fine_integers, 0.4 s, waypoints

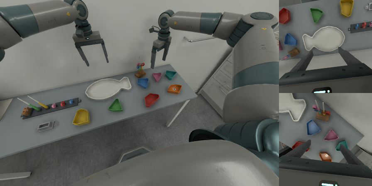R 650 -347 190, 0 0 -100, 45 -89 0, 128. L 712 66 244, 0 0 -100, 0 100 0, 112. Base. Camera 128 -25 601, 58 -19 -79, -32 -95 0
65015,-34688,19017,-30530,-7296,-2,12800,71191,6636,24407,-7,-31397,-36,11188,0,0,0

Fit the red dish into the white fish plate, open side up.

66442,-34721,15481,-31187,-4149,-28,4801,66428,1590,22222,16,-31403,6,8006,7,-47,1
